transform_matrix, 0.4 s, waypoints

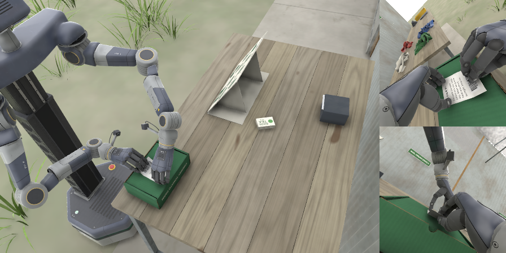R 489 -3 919, 82 8 -57, 57 -1 82, 0, tips 15 40 123, 21 51 125, 4 51 124, -12 48 121, -28 50 109. L 575 -8 914, 0 0 -100, -10 100 0, 42, tips 15 -18 125, 21 -75 125, 4 -76 125, -13 -76 121, -27 -78 109. Base. Camera 1035 -457 1922, -36 54 -76, 88 46 -9
right matrix: -0.063 0.568 0.821 0.489 0.997 -0.008 0.083 -0.003 0.054 0.823 -0.565 0.919; gripper: 0.000; thumb: 0.015 0.040 0.123; index: 0.021 0.051 0.125; middle: 0.004 0.051 0.124; ring: -0.012 0.048 0.121; little: -0.028 0.050 0.109
left matrix: -0.995 -0.098 0.000 0.575 -0.098 0.995 0.000 -0.008 0.000 0.000 -1.000 0.914; gripper: 0.042; thumb: 0.015 -0.018 0.125; index: 0.021 -0.075 0.125; middle: 0.004 -0.076 0.125; ring: -0.013 -0.076 0.121; little: -0.027 -0.078 0.109
base: 0.000 0.000 0.000

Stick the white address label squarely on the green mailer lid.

right matrix: -0.063 0.569 0.820 0.490 0.997 -0.009 0.082 -0.003 0.054 0.822 -0.566 0.919; thumb: 0.015 0.039 0.123; index: 0.021 0.052 0.125; middle: 0.004 0.052 0.124; ring: -0.012 0.049 0.121; little: -0.028 0.051 0.109
left matrix: -0.995 -0.096 -0.002 0.575 -0.096 0.995 -0.001 -0.008 0.002 -0.001 -1.000 0.909; index: 0.021 -0.076 0.125; middle: 0.004 -0.075 0.125; little: -0.027 -0.079 0.109
